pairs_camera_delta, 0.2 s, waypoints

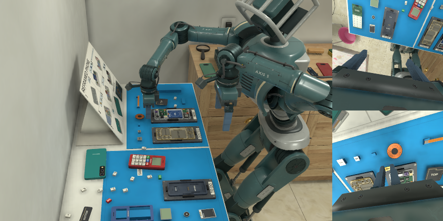R -78 18 1708, -3 82 57, -8 -57 82, 15. L 176 16 1232, -3 82 57, -8 -57 82, 110. Base. Camera 1032, 3 -82 -57

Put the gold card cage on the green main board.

R: position x=+42 y=-18 z=+30 rotation rx=+0.1 ry=+0.2 rz=-0.2 grip=-3 | L: position x=+0 y=+0 z=+0 | base forward=+0 left=+0 turn_left=+0.0
